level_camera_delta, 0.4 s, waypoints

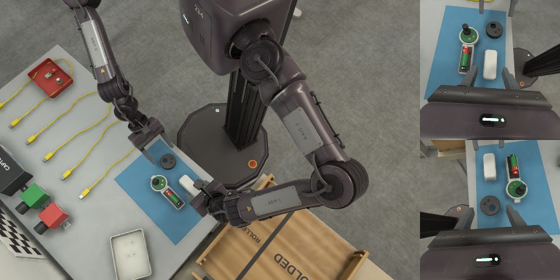R -163 1130 393, 46 77 -45, -70 0 -71, 73. L -41 1123 261, -45 77 45, 71 0 71, 56. Base. Camera 2033, 1 93 36, 100 -1 0

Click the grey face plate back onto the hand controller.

R519532482499501500500 L500500500 B500500500
